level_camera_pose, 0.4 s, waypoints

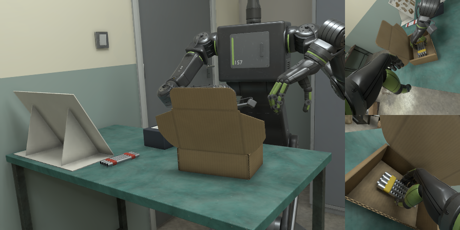R 134 366 1090, 0 100 0, -47 0 -88, 52, tips 15 13 124, 21 79 125, 5 79 125, -13 79 122, -27 75 109. L 321 187 949, 0 100 0, 99 0 -15, 60, tips 15 -9 124, 21 -84 125, 4 -84 125, -12 -85 122, -28 -87 110. Base. Camera 399, -1 19 98, 100 6 0
R533592522500600500453500412052t500500500i500500500m500500500r500500500l500500500 L580547487500600500599500485060t500500500i500500500m500500500r500500500l500500500 B500500500

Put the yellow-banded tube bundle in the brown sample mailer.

R533592523500600500453501412066t500490500i500510500m500510500r500509500l500512499 Li500501500
